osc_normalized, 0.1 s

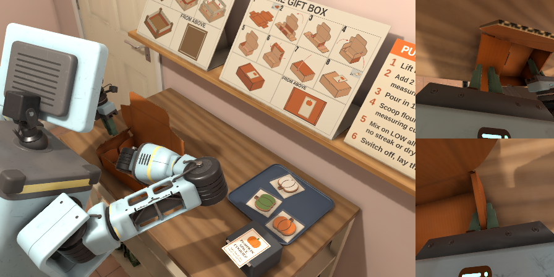R 460 -109 885, 59 0 -81, 0 -100 0, 10. L 443 138 977, 7 -27 -96, 1 -96 27, 15. Base. Camera -115 -842 1815, 58 52 -63, 67 -74 0

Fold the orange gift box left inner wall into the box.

[0.000, 0.000, 0.000, 0.000, 0.000, 0.000, 0.85, 0.016, -0.006, -0.013, 0.020, -0.046, 0.011, 0.45, 0.000, 0.000, 0.000]
